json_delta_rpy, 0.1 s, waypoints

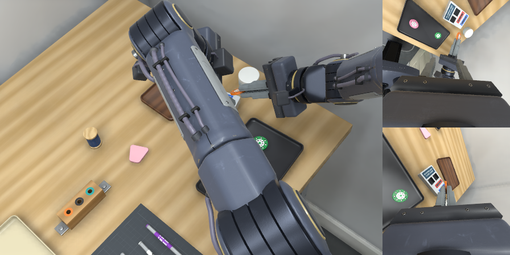R 568 -215 116, 83 14 -54, 55 -36 75, 4. L 547 -118 255, -15 -44 -89, 56 -78 29, 53. Camera 240 301 922, 39 -39 -84, -80 -59 -9

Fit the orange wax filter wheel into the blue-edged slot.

{"right": {"position": {"x": 5.7, "y": -1.9, "z": -2.0}, "rotation": {"roll": 3.1, "pitch": 2.8, "yaw": -3.7}, "grip": 0.00}, "left": {"position": {"x": -0.4, "y": -0.2, "z": -0.8}, "rotation": {"roll": 0.0, "pitch": -0.1, "yaw": 0.0}}}
